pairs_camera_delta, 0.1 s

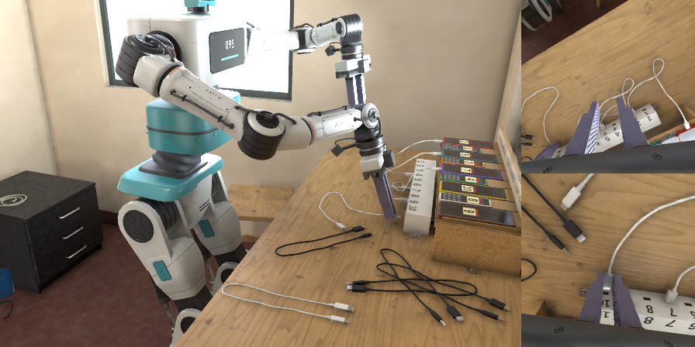R 331 98 1157, 32 92 23, 36 -35 87, 15. L 302 -189 1394, 17 94 30, 66 -34 67, 30. Base. Camera 557, 0 -93 -37

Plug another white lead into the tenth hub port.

R: position x=+4 y=+1 z=-3 rotation rx=+0.0 ry=+0.0 rz=+0.1 grip=-15 | L: position x=+0 y=+0 z=+0 | base forward=+0 left=+0 turn_left=+0.0
